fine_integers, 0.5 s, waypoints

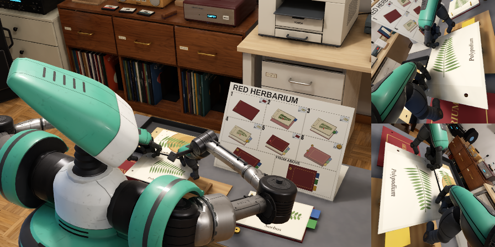R 513 47 53, 4 2 -100, 53 84 4, 29, tips 16 17 107, 16 78 107, 6 44 75, -10 40 66, -22 39 60. L 502 216 54, 3 -4 -100, -61 79 -5, 29, tips 16 -16 107, 16 -78 107, 6 -44 74, -10 -40 66, -22 -39 59. Base. Camera -571 -680 1131, 69 46 -56, 52 -85 -7
51312,4710,5253,8654,29837,494,2885,1567,1690,10682,1590,7779,10746,619,4370,7452,-959,4042,6623,-2152,3907,5966,50240,21575,5396,-10086,29539,-747,2929,1562,-1634,10706,1598,-7768,10714,614,-4358,7399,-967,-4026,6578,-2169,-3941,5932,0,0,0

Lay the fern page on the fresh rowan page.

52112,-6748,5588,8576,29897,611,1397,2165,1887,10182,1511,7711,10748,620,4371,7461,-959,4041,6632,-2139,3907,5987,51107,8040,5607,-10342,29435,-871,1393,2337,-2018,10145,1615,-7735,10723,615,-4359,7408,-967,-4027,6589,-2152,-3941,5950,-1,-6,-1
